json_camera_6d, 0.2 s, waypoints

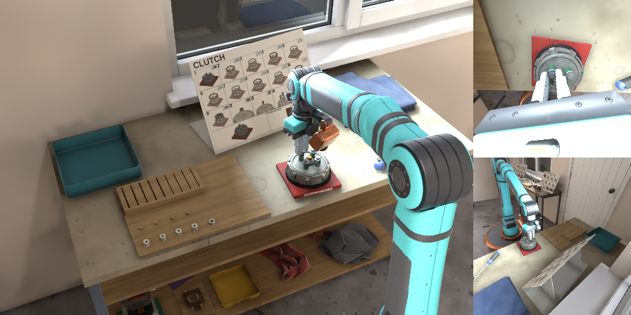R 189 -26 1561, 2 76 65, 79 -41 45, 16. Camera 1103, -2 -76 -65
{"arm": {"position": [0.189, -0.026, 1.561], "rotation": [-0.614, -0.505, 0.607, 0.789, -0.414, 0.454], "gripper": 0.016}}

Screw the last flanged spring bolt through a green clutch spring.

{"arm": {"position": [0.189, -0.026, 1.561], "rotation": [-0.945, -0.199, 0.261, 0.328, -0.619, 0.714], "gripper": 0.024}}
